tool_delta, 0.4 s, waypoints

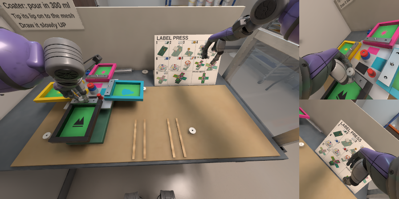R 281 236 454, 0 100 0, -30 0 96, 39, tips 15 20 124, 24 73 125, 6 74 125, -10 40 66. L -279 310 272, 0 100 0, 91 0 -42, 28, tips 15 -25 124, 23 -69 125, 6 -68 125, -10 -41 66. Base. Head -3 50. Camera 465, 0 76 65, 100 0 0

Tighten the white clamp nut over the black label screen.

R500500500500500500501t500499500i500500500m500499500r500500499 L499498502500500553479t502478494i499510498m500511496r500500497 B500500500 E495499
